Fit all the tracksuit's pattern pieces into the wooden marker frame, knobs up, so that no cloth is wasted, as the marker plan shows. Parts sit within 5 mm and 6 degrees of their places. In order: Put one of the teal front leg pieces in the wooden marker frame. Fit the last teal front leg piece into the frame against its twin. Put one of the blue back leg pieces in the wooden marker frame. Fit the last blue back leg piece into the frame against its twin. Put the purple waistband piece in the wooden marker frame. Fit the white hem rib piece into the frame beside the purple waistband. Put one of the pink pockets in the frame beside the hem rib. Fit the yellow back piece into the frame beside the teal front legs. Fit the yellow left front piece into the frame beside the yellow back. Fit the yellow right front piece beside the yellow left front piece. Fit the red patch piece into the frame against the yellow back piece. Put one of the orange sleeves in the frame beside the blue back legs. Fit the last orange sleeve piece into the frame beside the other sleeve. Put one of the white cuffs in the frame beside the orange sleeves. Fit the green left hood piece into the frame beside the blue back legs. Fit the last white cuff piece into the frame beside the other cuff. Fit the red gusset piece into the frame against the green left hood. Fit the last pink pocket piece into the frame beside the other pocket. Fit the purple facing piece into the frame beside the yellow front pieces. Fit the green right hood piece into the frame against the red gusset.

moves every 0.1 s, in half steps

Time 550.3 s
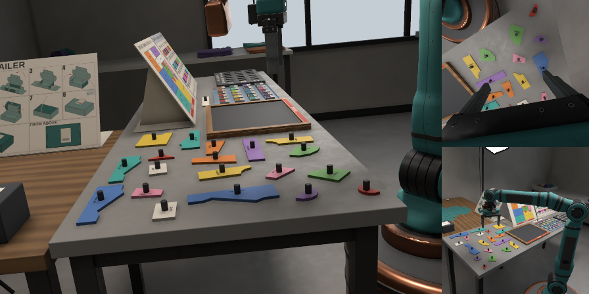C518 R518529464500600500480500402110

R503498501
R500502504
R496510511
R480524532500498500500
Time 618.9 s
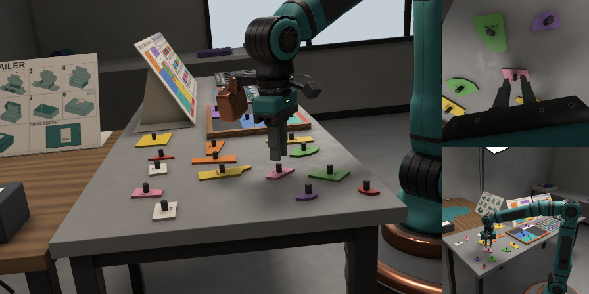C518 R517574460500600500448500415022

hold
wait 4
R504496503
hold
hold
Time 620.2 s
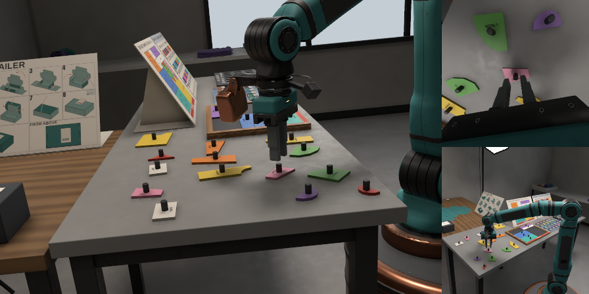C518 R517574461500600500448500415022

R501518502
R501528502
R501532502
R503526501
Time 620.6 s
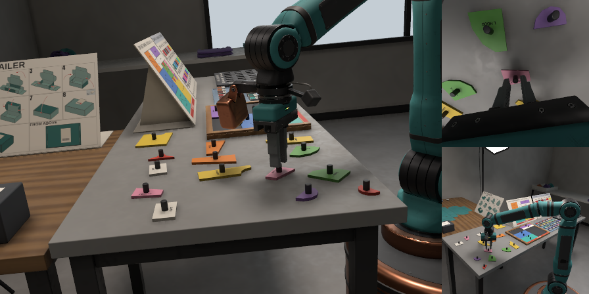C518 R517578461500600500448500415022

R503516501
R501506502
hold
hold
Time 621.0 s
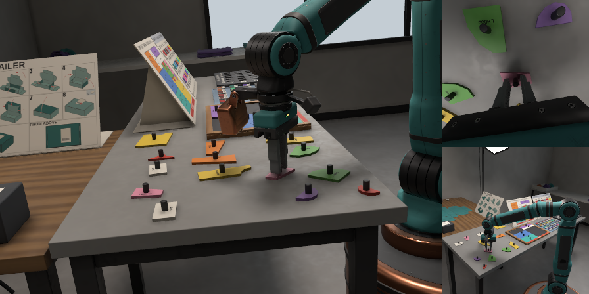C518 R517581461500600500448500415022

R503498501500500500478
hold
hold
hold
hold
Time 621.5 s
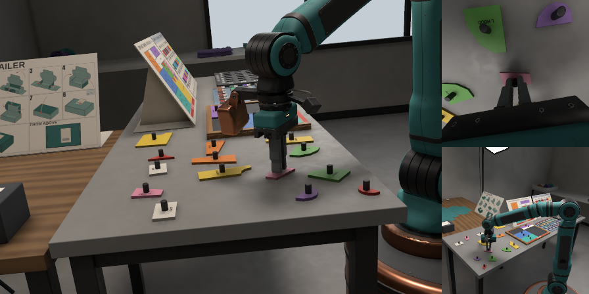C518 R517581461500600500448500415011

hold
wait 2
R501478502
R503456505
R501426520498498501500
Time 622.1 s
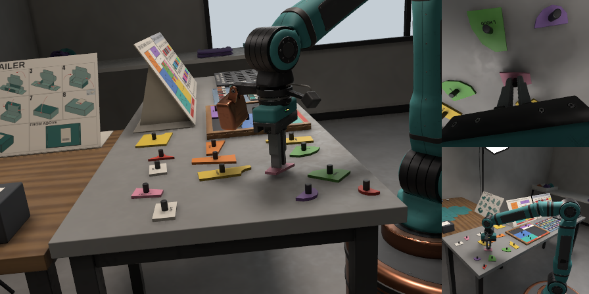C518 R517577461500600500448500415011

R498414543500496500500
R494422580500490500500
R489442616500488500500
R487468648500484500500
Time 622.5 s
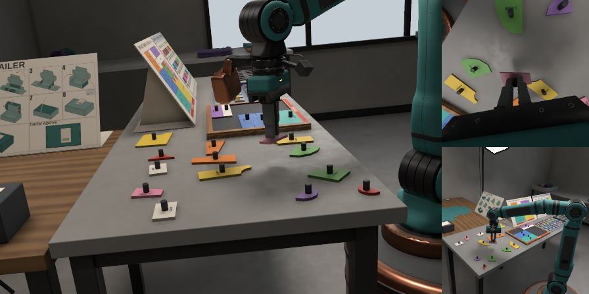C518 R515565476500600499453499412011

R484484665500484500500
R484494674503482501500
R485498676503482501500
R485500678503482501500
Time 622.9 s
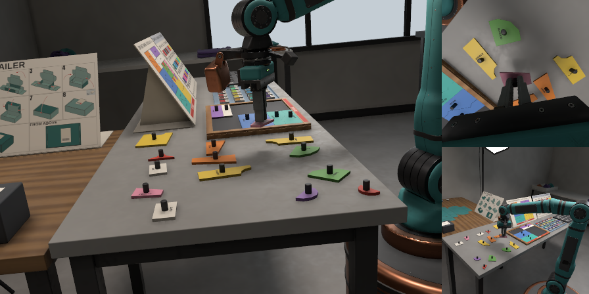C518 R512564505500600499462499407011

R484498679503482501500
R484500679503482501500
R483500677503480501500
R483500677503480501500
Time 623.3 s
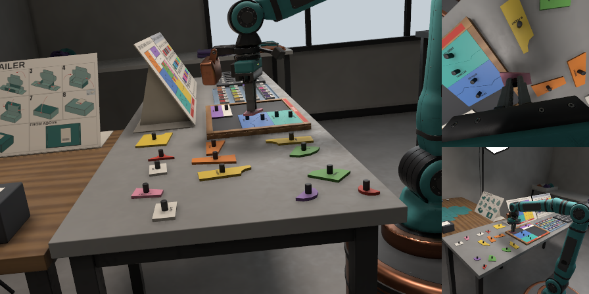C518 R508564535500600499473499404011

R484500679503482501500
R484500679503482501500
R484500679503482501500
R483498677503482501500
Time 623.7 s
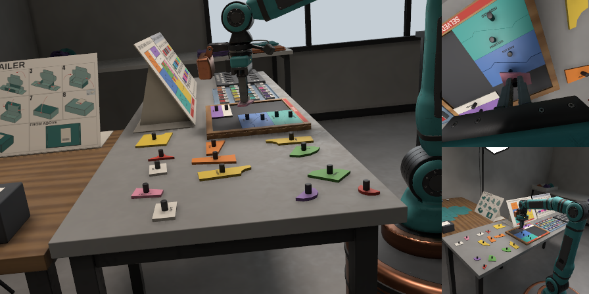C518 R505563565500600498483498401011

R483500677503482501500
R483500677504482500500
R483500677504480500500
R485500671502482499500
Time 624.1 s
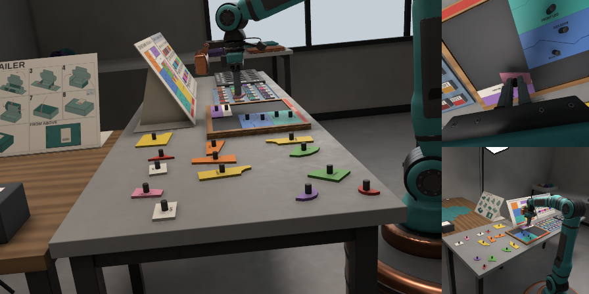C518 R502564595500600499494499400011

R486504660502482499500
R488512628502486499500
R491518593503490501500
R494524552
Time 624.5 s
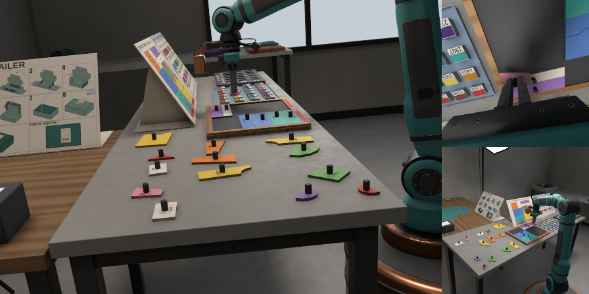C518 R499566616500600499502499400011

R498524523
R501522506
R503516501
R502508499
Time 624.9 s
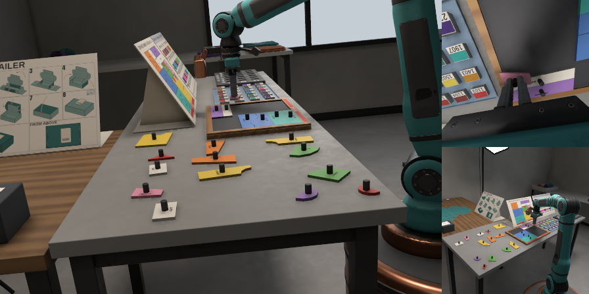C518 R499570618500600500502500400011

hold
R501500497
hold
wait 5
R500496496
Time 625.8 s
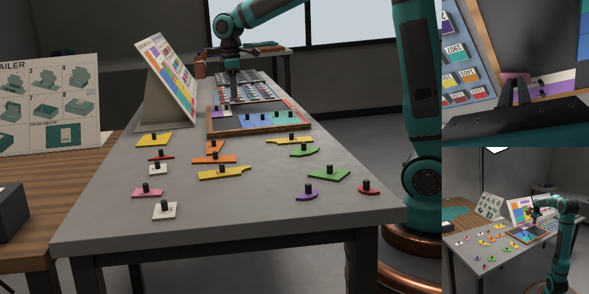C518 R499570618500600500502500400011

hold
hold
hold
hold
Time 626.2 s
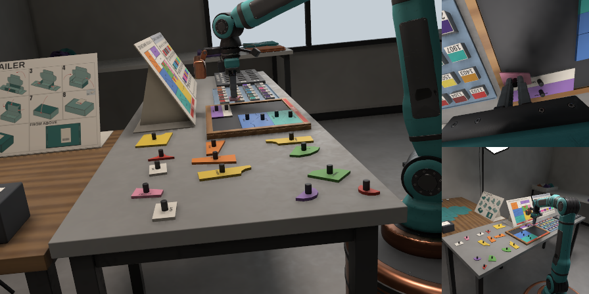C518 R499570618500600500502500400011

R503508501500500500505
R503516501
R503524501
R502524499
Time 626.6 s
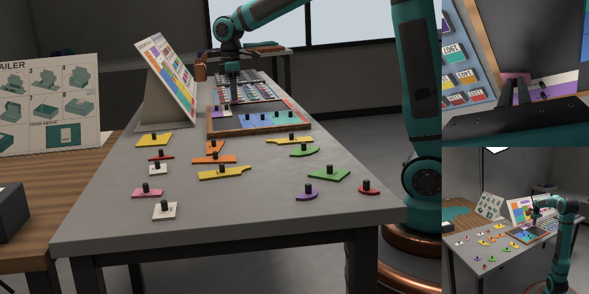C518 R499573618500600500502500400011

R502522499
R502518499
R498512501
R497506504
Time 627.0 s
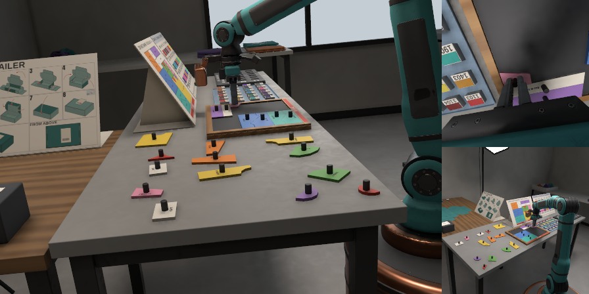C518 R499577618500600500502500400011

R496504502
R500502500
hold
hold
hold
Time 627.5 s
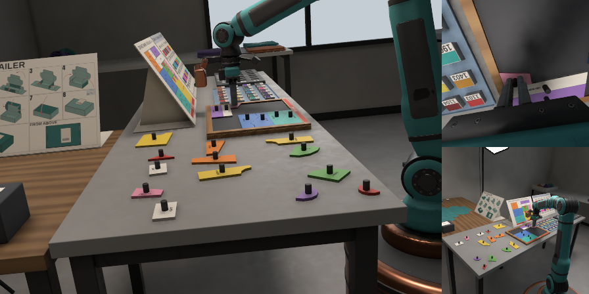C518 R499577619500600500502500400011

R499500498500500500511
hold
hold
R502496499
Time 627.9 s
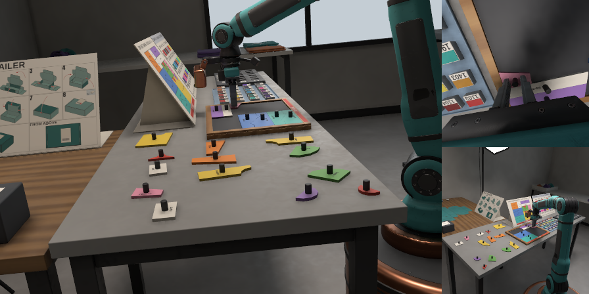C518 R498578619500600500503500400022

hold
hold
hold
R502486499
R503470496
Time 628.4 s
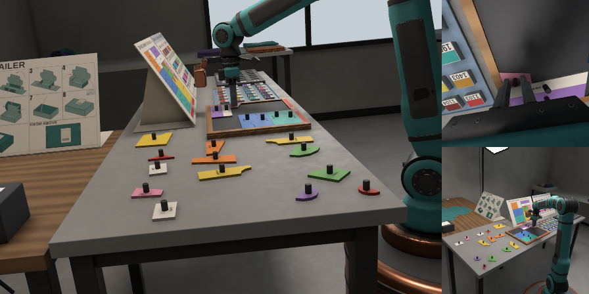C518 R498577619500600500502500400022

R503452488
R502444472
R504450438
R503462405
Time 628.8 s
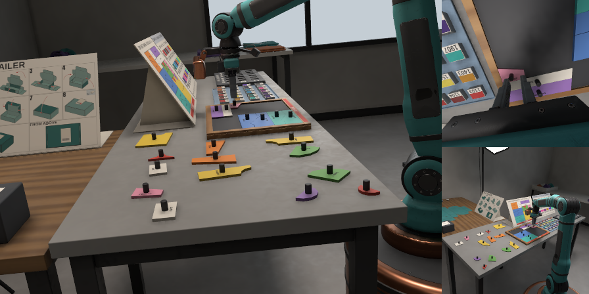C518 R499569615500600500502500400022

R499478369
R494490350500502500500
R487496338
R477498336500502500500
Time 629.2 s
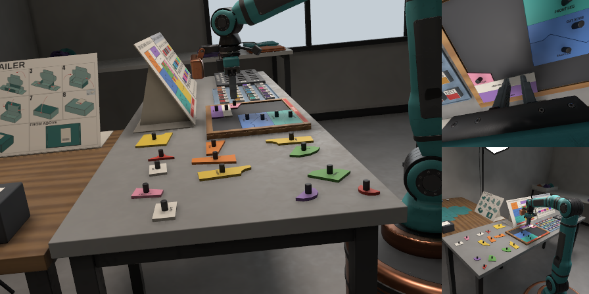C518 R498567591500600500502500400022

R460498342498502501500
R443498348498502501500
R423498362
R405498377498504501500
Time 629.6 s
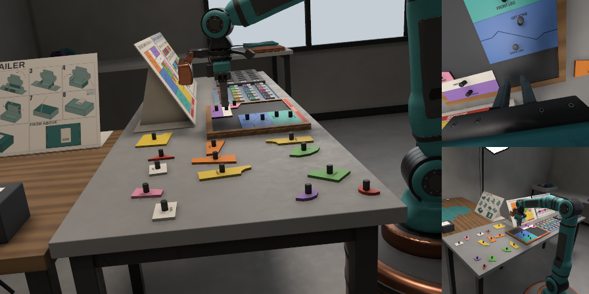C518 R489566565500600501501501400022

R385498398
R369500416
R353502438498502501500
R345504454
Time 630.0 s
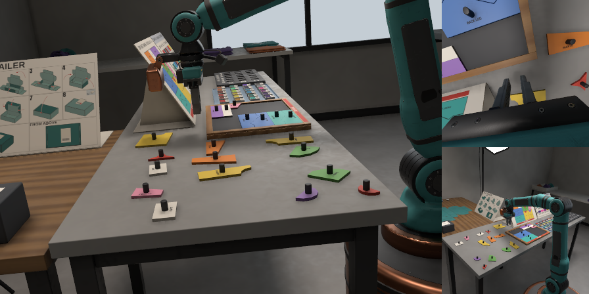C518 R468566549500600501499501400022

R349512472498502501500
R363518483
R397524494
R430526498
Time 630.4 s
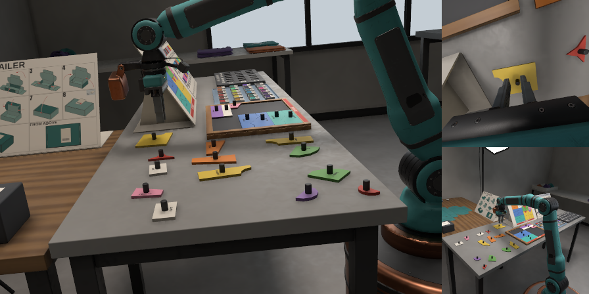C518 R444569545501600500499500400022

R465524501
R487518502
R498510501
R501504502
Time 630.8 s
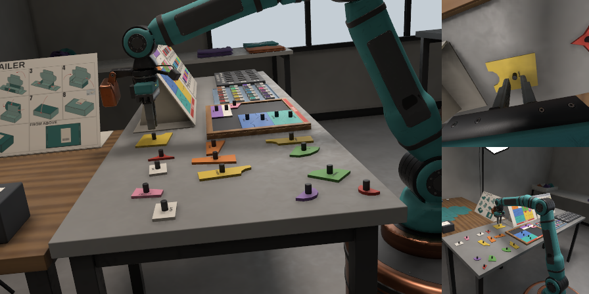C518 R440573545500600500498500400022

hold
R501500502
hold
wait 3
R504498503
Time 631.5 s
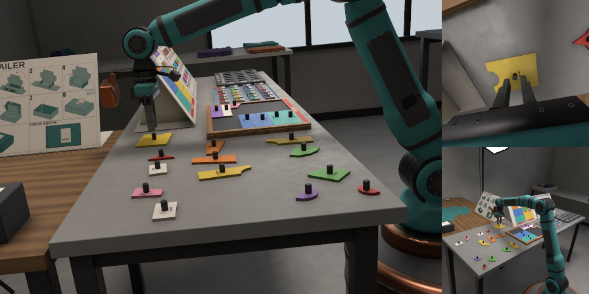C518 R439574545500600500498500400022

hold
hold
hold
R501506502
R501518502
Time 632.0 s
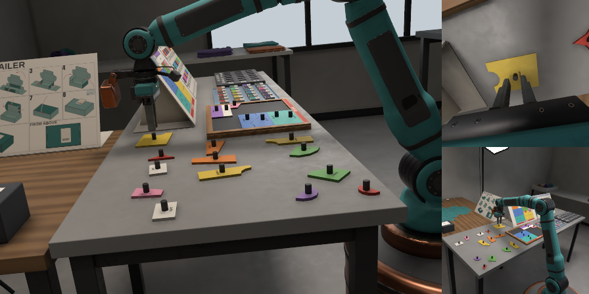C518 R440574545500600500498500400022

R501528502
R503532501
R503524501
R503516501
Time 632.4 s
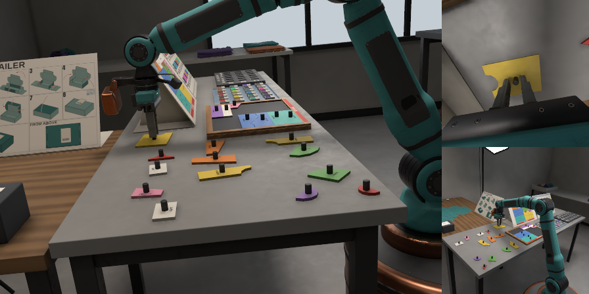C518 R440579545500600500498500400022

hold
hold
hold
R503498501500502500478
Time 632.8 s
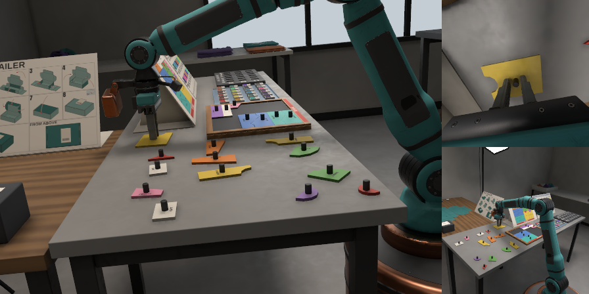C518 R440580545500600500498500400022

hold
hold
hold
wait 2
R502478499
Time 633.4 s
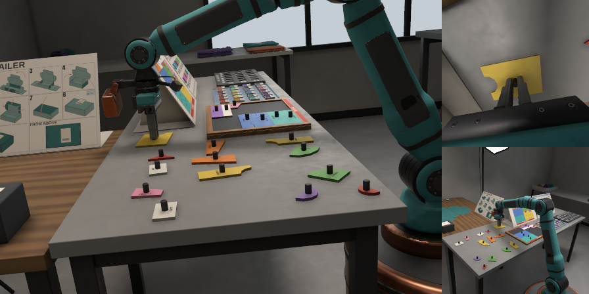C518 R440580545500600500498500400011

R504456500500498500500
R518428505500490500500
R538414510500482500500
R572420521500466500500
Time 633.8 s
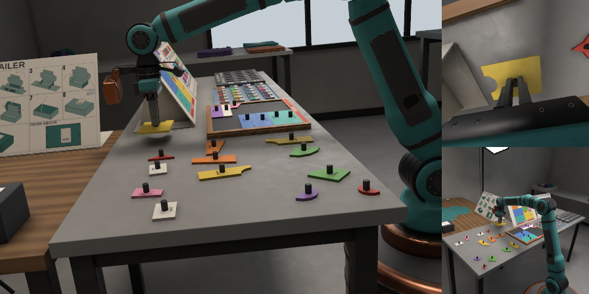C518 R443569546500600500504500400012

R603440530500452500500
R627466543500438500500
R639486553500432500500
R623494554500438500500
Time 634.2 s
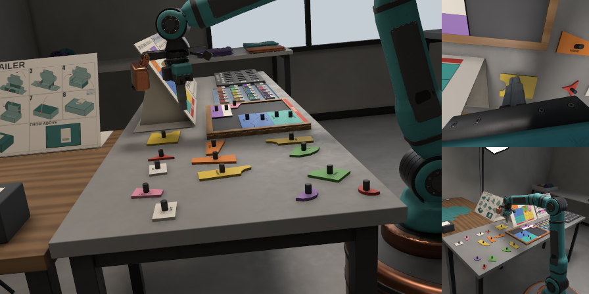C518 R464564554500600500540500408000

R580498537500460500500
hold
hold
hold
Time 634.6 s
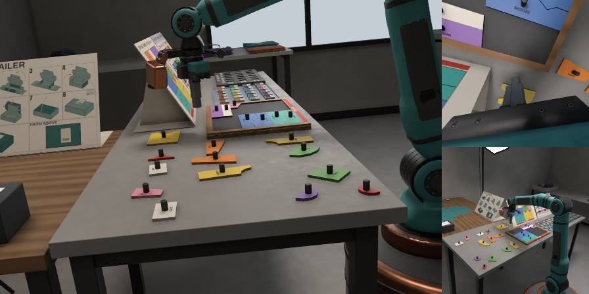C518 R471564557500600500551500414000

hold
R495498498500504500500
R483502493500508500500
R454506482500520500500
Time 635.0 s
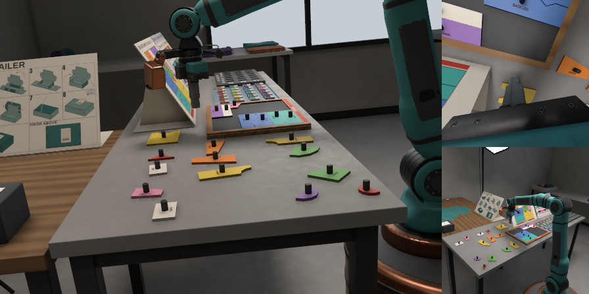C518 R469564557500600500548500412000

R424508472500534500522
R399508464500544500500
R391508462500548500500
R408508466500540500500
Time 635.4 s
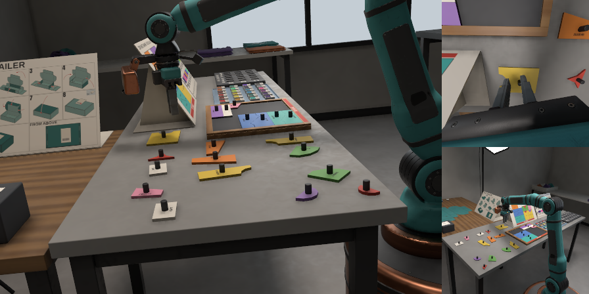C518 R452566551500600500525500403022

R435506476500528500500
R467504487501516502500
hold
R499500498
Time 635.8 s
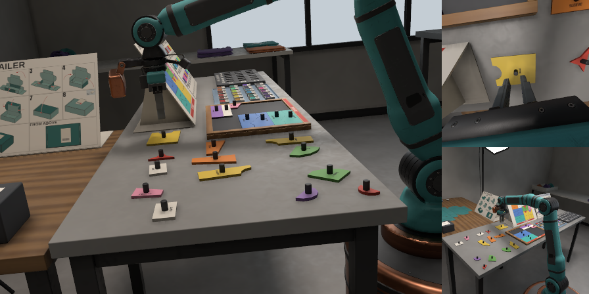C518 R446567548500600501515500401022

hold
R501500502
hold
hold
hold
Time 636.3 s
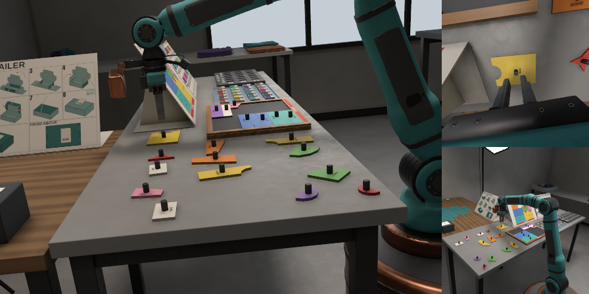C518 R446567548500600500515501401022

R502512499
R501528497
R501544497
R502550499
